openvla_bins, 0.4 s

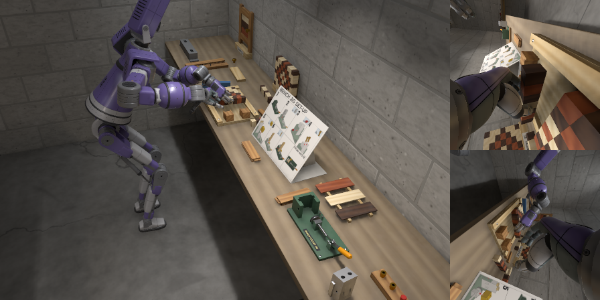R -29 -227 1895, 74 34 58, -34 -56 76, 44, tips 15 17 125, 24 76 125, 6 76 125, -10 40 66. L 28 -287 2196, 72 38 58, -31 -56 76, 21, tips 15 -28 124, 24 -64 125, 6 -64 126, -10 -43 56. Base. Camera 1966, 0 -81 -59

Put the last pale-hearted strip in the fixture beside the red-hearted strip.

128 128 128 128 128 128 117 128 128 128 128 128 128 128 128 128 128 128 128 128 134 132 127 131 133 18 128 128 128 128 128 128 128 128 128 128 128 128 128 128 128
